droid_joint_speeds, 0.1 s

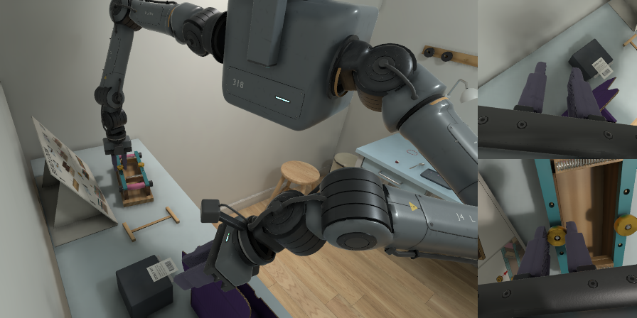R joints -22 96 -45 104 -23 -8 31, 175 -555 88, 0 0 -100, -92 39 0, 24. L joints 35 62 -41 127 -57 -11 -106, 446 149 349, 35 -61 -71, -86 -50 0, 30. Torso joints 719. Base. Camera 664 385 765, -69 -51 -52, -64 76 10

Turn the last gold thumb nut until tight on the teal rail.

[0.14, -0.01, -0.12, 0.00, -0.02, -0.01, 2.06, 1.00, 0.00, 0.00, 0.00, 0.00, 0.00, 0.00, 0.00, 0.69, 0.000, 0.000, 0.000, 0.00]
